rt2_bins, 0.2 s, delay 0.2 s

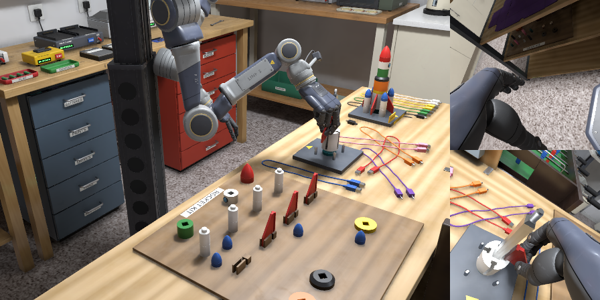R 488 -206 908, 8 7 -99, 81 -58 2, 1, tips 16 38 124, 23 53 125, 7 54 125, -10 43 56, -22 42 51. L 124 254 651, 0 0 -100, -100 0 0, 96, tips 15 12 123, 21 -106 124, 4 -106 125, -13 -107 122, -28 -104 102. Base. Camera 360 -1380 1428, -12 88 -45, 99 13 -1

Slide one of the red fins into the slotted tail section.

0 128 128 123 127 125 130 255 128 128 128 128 128 128 128 128 128 128 128 128 128 128 128 128 128 128 128 128 128 0 128 128 128 128 128 128 128 128 128 128 128 128 128 128 128 128 128 128
